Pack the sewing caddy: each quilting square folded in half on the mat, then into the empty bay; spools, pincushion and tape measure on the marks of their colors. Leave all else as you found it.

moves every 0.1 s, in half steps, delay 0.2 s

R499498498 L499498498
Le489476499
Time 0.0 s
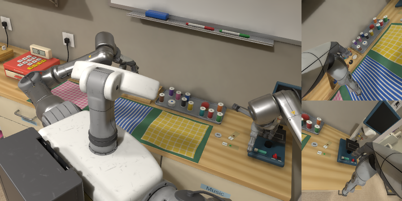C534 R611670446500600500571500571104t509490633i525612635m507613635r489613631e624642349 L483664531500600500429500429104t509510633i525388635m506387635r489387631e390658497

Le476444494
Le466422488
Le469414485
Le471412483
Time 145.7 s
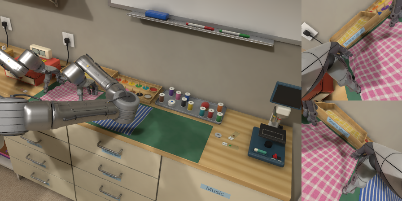C534 R430706550501600501534499594098t509493633i525607637m506609636r488609631e485655466 L383705572500600501454501411099t509506634i525391636m506391635r489391631e286626560

R499514498 L499514498
R499512498 L499512498
R499510498 L499508498
Ri500503498 L499504498
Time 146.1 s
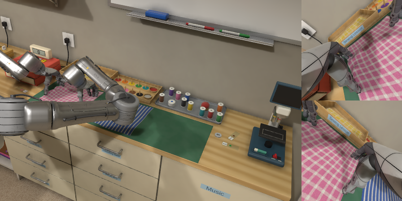C534 R430708551501600502534498594098t509493633i525606637m506608635r488609631e485657465 L383708572500600501454501411099t509506634i525391636m506391635r489391631e286629560

Ri500504498
Ri500505497
Rt500501501i500506497
Rt500502501i500506497m501500500 Lm500501500
Rt501505500i500503498m500496500r500496500 Lt501496500i500503500m500504500r500504500
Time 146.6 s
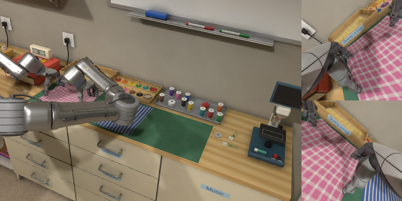C534 R430708550501600502534498594098t509493634i525607636m506609635r488609631e485657465 L383708572500600502454501411099t509506634i525391636m506391635r489391631e286629560

Rt501508500i500498499m500493500r500493500 Lt501493500i500506500m500508500r500507500
Rt502511500i500495499m500489500r500490500 Lt502489500i500509499m500511500r500510500
Rt502513501i500493499m500487501r500490500 Lt502488501i500511500m500513501r500511500
R498506499500500500500t500502501i500492500m500499501r500489500 Lt502488501i500510500m500513501r500511500
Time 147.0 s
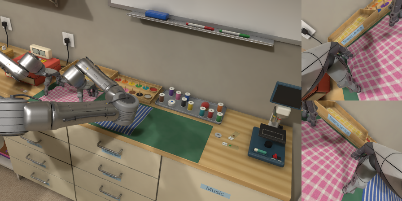C534 R430708551501600502534498594095t510495633i525605636m506607635r488602631e485657465 L383708572500600502454502411089t510502634i525397636m506395635r489398631e286629560

Ri500491500r500489500 Lt502487500i500510500m500513500r500511500
Ri500490500r500489500 Li500511500m500512500r500511500
Ri500490500r500489500 Lt502489500i500511500m500512500r500511500
Ri500490500r500489500 Lt502488500i500511500m500512500r500511500
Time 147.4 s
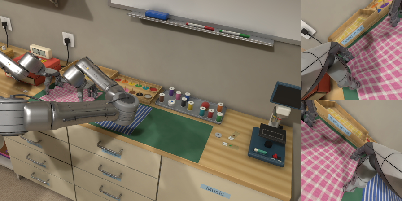C534 R430708551501600502534498594084t510498634i525592636m506603635r488587631e485657466 L383708572500600502454502411065t512491634i525412636m506408635r489414631e286629560

Rt500499500i500489500r500495500 Lt502488501i500510500m500512500r500505500
Ri500489500r500496500 Lt502489500i500506500m500512500r500504500
R499508496t500507501i500497500m500497500r500511500 L498506499t502489500i500504500m500505500
Rt501522501i499490498m500492500 Lt500498500r500502500
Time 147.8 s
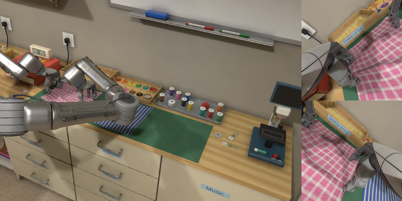C534 R430708551501600502534498594081t510497634i525585636m506604636r488579631e485657466 L383708572500600501454501411049t513486634i525421636m507420635r489421631e286629560

Rt502536499i499483496m500488499 Lt501485498i499511498m500504499r500505500
Rt502539497i499481496m500488499r500502500 Lt502471494i498519496m500509498r500506500
Rt502538496i499487497m500489499r500497500 Lt503464490i498521494m500511497
Rt502535493i499490498m500490499r500493500 Lt502474492i499515496m500510498r500506500
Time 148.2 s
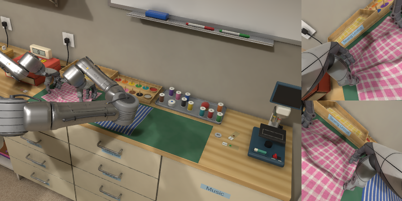C534 R430708550501600501533499594056t512509635i524570633m506593635r488590631e485657465 L383708572500600501454501411031t514475633i524431634m507425635r489426631e286629560

Rt503534490i499487497m500486498r500491500 Lt499495499i500506499r500508500
Rt502528491i499486497m500485498r500489500 Lt497505503i500501501m500503501
Rt500513496i500489498m500486499r500489500 Lt497507503i500500501m500502501r500506500
Rt497499501i500494500r500489500 Lt498507503i501499502m500502501r500505500
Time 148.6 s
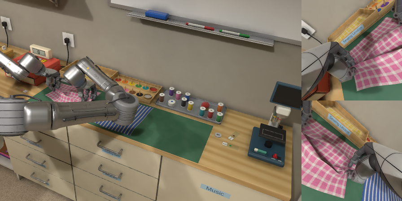C534 R430709551501600501534498594007t518545627i523556630m506581633r488580632e485657466 L383709573500600501454501411004t518457630i524441632m507433633r489435631e286629560

Rt497495503i500496501m500494501r500489500 Lt498506502i501498502
Rt497492503i500498501r500489500 Lt498505502m500502501r500503500
Rt497492503i500499501m500497501r500491500 Lt499504501r500502500
Rt498493502i501500501m500497501r500493500 Li500498501r500502500
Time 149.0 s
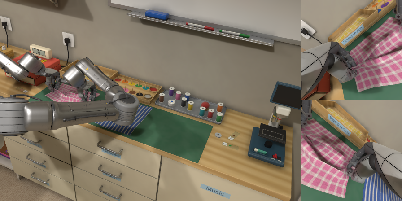C534 R430709551501600502533497594007t517541630i523554633m506573634r488566632e485657465 L383708573500600502454502411011t516465633i524441634m507433634r489440631e286629560

Rt498493502i501501502 Lt499503501
Lt499503501
Rr500498499
Li501499501m500502500
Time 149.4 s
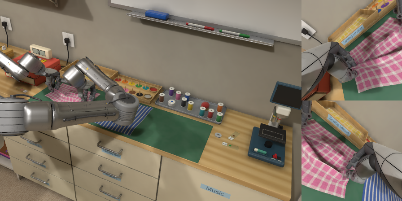C534 R430708551501600502534497594012t516535632i524553634m506573635r488559632e485657465 L383708573500600502454502411012t516466633i524440634m507434635r489442631e286629560

Rt499496501r500498500 Lr500501500
R499498498500500500500 L499498498500500500500
Lm500502500
Rm500498501 L499500498m500502500r500501500
Ri500500501
R499498498 L499498498m500502500
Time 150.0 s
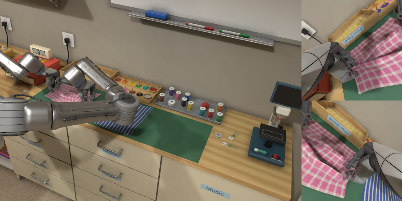C534 R430708551501600502533497594014t516532633i524554635m506570635r488557632e485657465 L383708573500600502454502411013t516467634i525440635m507435635r489443631e286629560

Rt500500501i500499500m500498500r500499500 Li500500501
Ri500498500r500498500 Lt500499500
Lt500499500i500501500r500501500
Rt500501500m500499500 Lm500501500
